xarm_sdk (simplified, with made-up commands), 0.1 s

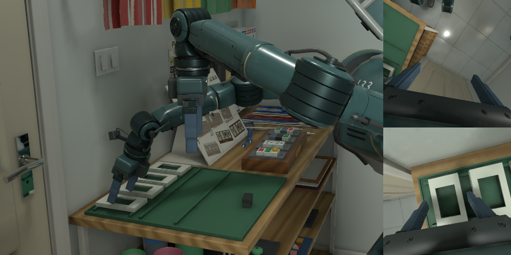R 696 -141 869, 38 -13 -92, -32 -95 0, 84. L 462 207 1122, 0 0 -100, 0 100 0, 110. Base. Camera 373 1166 1396, 9 -96 -26, -100 -9 -3
right.set_servo_cartesian([696.0, -140.6, 869.2, 180.0, -23.5, -18.6])
right.set_gripper_position(649)
left.set_servo_cartesian([461.9, 206.9, 1122.5, -180.0, 0.0, -180.0])
left.set_gripper_position(850)
base.move(0.0, 0.0, 0.0)

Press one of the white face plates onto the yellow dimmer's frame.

right.set_servo_cartesian([695.9, -140.7, 855.7, 179.9, -23.5, -18.5])
left.set_servo_cartesian([461.9, 207.1, 1122.5, -180.0, 0.0, -180.0])
base.move(-0.1, 0.0, 0.0)
